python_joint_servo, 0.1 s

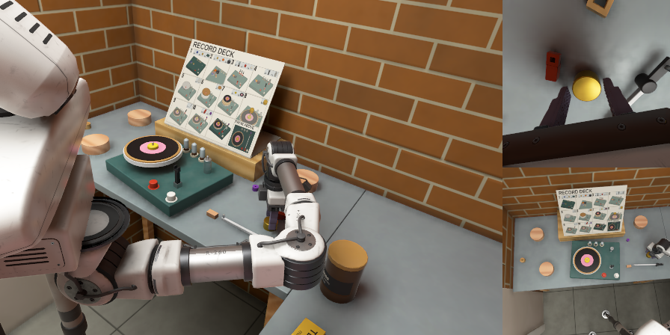R joints 15 95 -88 100 -85 91 94, 663 295 30, 0 0 -100, -16 -99 0, 51. Torso joints 622. Base. Camera 370 -495 719, 23 82 -52, 97 -22 8
arm.servo_j([0.265, 1.657, -1.535, 1.744, -1.482, 1.593, 1.639])
arm.gripper.move(0.051)
torso.move(0.622)
base.move(0.000, 0.000, 0.000)

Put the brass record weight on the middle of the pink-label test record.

arm.servo_j([0.266, 1.642, -1.553, 1.748, -1.500, 1.577, 1.640])
